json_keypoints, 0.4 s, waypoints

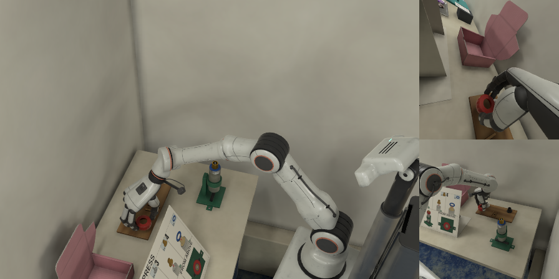R 718 145 62, 1 -1 -100, 50 87 0, 51, tips 22 29 177, 34 102 178, 9 102 178, -14 58 83, -30 58 75. Base. Camera 24 1007 1593, 31 -63 -71, -88 -47 3
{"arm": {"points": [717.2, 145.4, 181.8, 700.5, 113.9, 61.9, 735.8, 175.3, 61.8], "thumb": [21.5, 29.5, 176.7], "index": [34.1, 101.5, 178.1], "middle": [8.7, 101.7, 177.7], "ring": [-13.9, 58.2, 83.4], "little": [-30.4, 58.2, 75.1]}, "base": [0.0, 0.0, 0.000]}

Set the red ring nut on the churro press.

{"arm": {"points": [716.9, 145.7, 192.5, 703.7, 120.5, 72.6, 731.6, 169.2, 72.4], "thumb": [22.4, 48.9, 173.5], "index": [32.7, 90.9, 176.2], "middle": [8.6, 93.3, 175.6], "ring": [-14.3, 60.6, 79.5], "little": [-30.4, 59.2, 72.1]}, "base": [-0.2, 0.1, 0.000]}
